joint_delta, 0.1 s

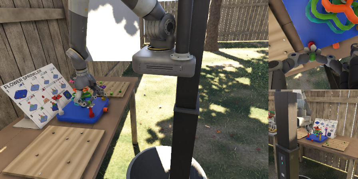R joints -56 46 -31 126 47 29 79, 422 178 111, -2 -4 -100, -26 -96 5, 14, tips 0 -22 158, 30 106 172, 0 15 161, -30 100 174. Torso joints 919. Base. Camera -104 833 559, 32 -84 -43, -94 -33 -5

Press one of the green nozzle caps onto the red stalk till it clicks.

R491491490504489509505505t500497499i500501500m500503499r500500500 B500500500
